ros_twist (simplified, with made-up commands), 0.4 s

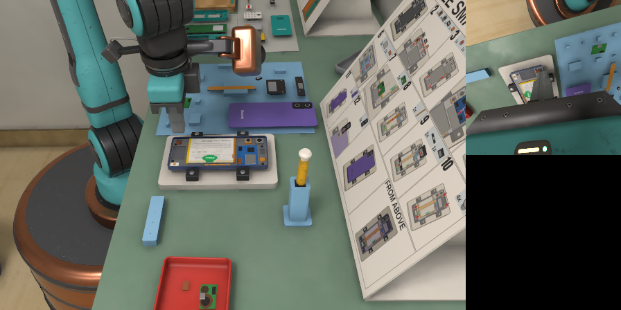R 363 -196 920, -3 10 -99, -35 93 11, 0. Camera 679 -702 1364, -30 69 -66, 93 37 -3

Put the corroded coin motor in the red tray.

twist: {linear: {x: 0.003, y: 0.011, z: -0.016}, angular: {x: 0.42, y: -0.02, z: 0.02}}
gripper: {position: 0.000}
